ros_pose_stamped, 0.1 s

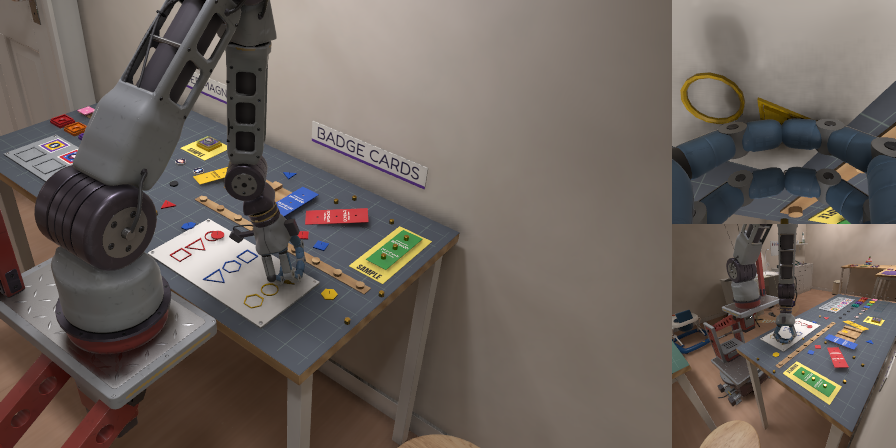R 628 -69 816, 18 -31 -93, 88 47 1, 0, tips 18 -7 130, 18 6 130, -18 7 131, -18 -7 131. Base. Camera -138 -694 1657, 67 46 -58, 59 -80 5
pose: {position: {x: 0.6276, y: -0.0693, z: 0.8159}, orientation: {x: 0.508, y: 0.842, z: -0.089, w: 0.161}}
gripper: {position: 0.0000}
thumb: {thumb_x: 0.0184, thumb_y: -0.0074, thumb_z: 0.1299}
index: {index_x: 0.0184, index_y: 0.0057, index_z: 0.1303}
middle: {middle_x: -0.0184, middle_y: 0.0070, middle_z: 0.1305}
ring: {ring_x: -0.0184, ring_y: -0.0070, ring_z: 0.1305}
base: {forward: 0.0000, left: 0.0000, turn_left: 0.000}

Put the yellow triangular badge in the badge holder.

pose: {position: {x: 0.6276, y: -0.0694, z: 0.8158}, orientation: {x: 0.508, y: 0.842, z: -0.088, w: 0.160}}
gripper: {position: 0.0043}
thumb: {thumb_x: 0.0184, thumb_y: -0.0119, thumb_z: 0.1299}
index: {index_x: 0.0184, index_y: 0.0111, index_z: 0.1302}
middle: {middle_x: -0.0184, middle_y: 0.0113, middle_z: 0.1303}
ring: {ring_x: -0.0184, ring_y: -0.0113, ring_z: 0.1303}
